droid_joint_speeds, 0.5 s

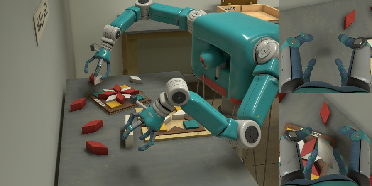R joints 78 76 -81 102 -94 43 -29, 568 -301 125, 50 29 -82, -13 -90 -41, 65, tips 0 -45 123, 45 0 123, 0 33 123, -33 0 123. L joints 39 29 3 97 -139 94 -52, 597 312 136, 58 -27 -77, 20 -87 46, 75, tips 0 45 123, 44 0 123, 0 -44 123, -44 0 123. Torso joints 436. Base. Camera 928 1269 759, -31 -85 -42, -93 35 -2

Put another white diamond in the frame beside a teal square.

[0.09, -0.18, -0.05, 0.45, -0.36, 0.05, 0.40, 0.61, 0.000, 0.000, 0.000, 0.000, 0.000, 0.000, 0.000, 0.000, 0.000, 0.000, 0.000, 0.000, 0.00, 0.00, 0.00, 0.00, 0.00, 0.00, 0.00, 0.40, 0.000, 0.000, 0.000, 0.000, 0.000, 0.000, 0.000, 0.000, 0.000, 0.000, 0.000, 0.000, -0.002, 0.000, 0.000, 0.000]
